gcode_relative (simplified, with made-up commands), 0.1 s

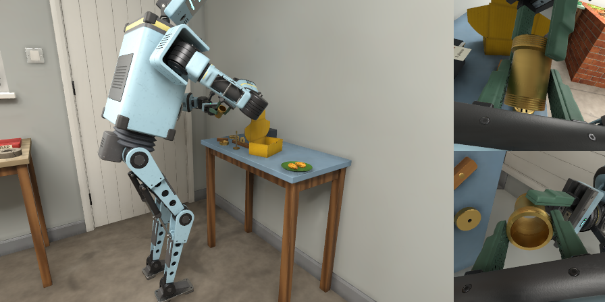R 421 63 943, -1 75 -66, -56 55 63, 49. L 422 88 923, 0 -98 -17, -100 0 1, 43. Base. Camera -424 -1254 1140, 53 80 -28, 83 -55 0

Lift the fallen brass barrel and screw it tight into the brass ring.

T1 G91 G1 X0.0 Y0.0 Z0.0 A0.0 B0.0 C0.0 S39.6
T2 G91 G1 X0.0 Y0.0 Z0.0 A0.0 B0.0 C0.0 S69.9
